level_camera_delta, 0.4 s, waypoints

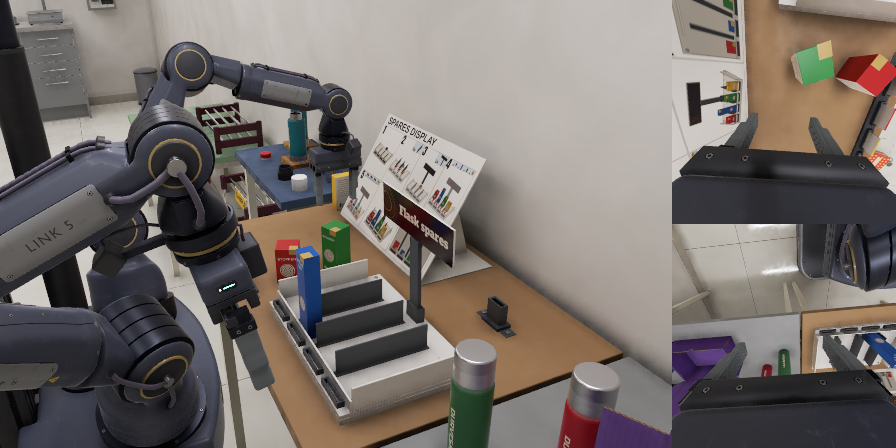R -107 374 505, 19 98 8, -40 0 92, 110. L -14 524 1254, 0 100 -1, -92 0 -40, 73. Base. Camera 667, -1 43 90, 100 3 0

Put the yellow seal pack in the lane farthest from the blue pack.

R500501497500500500500 L500499498500500500500 B504510500
